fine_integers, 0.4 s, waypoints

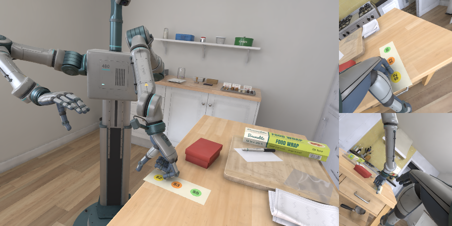R 498 -81 124, 37 60 -71, 37 61 70, 93, tips 15 -10 122, 21 103 119, 4 105 123, -13 105 119, -28 102 98. L 649 182 -1, 5 -28 -96, -47 -85 23, 52, tips 16 11 121, 18 -75 101, 6 -36 87, -9 -32 78, -18 -32 70. Camera 1192 103 382, -94 17 -30, 15 98 10
49842,-8138,12379,7325,26268,10823,9310,1486,-974,12204,2127,10341,11905,395,10509,12290,-1254,10540,11945,-2837,10151,9842,64895,18211,-140,27873,-6894,1635,5172,1610,1130,12133,1757,-7457,10090,600,-3627,8699,-876,-3195,7825,-1809,-3233,7018

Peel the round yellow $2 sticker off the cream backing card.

50015,-8187,12303,7338,26282,10832,9310,1481,-970,12204,2128,10337,11907,393,10506,12291,-1256,10535,11947,-2838,10148,9843,64475,17564,-1459,27674,-6828,1369,5283,1612,1089,12134,1653,-7641,10507,595,-3637,8717,-885,-3209,7793,-1825,-3242,6996
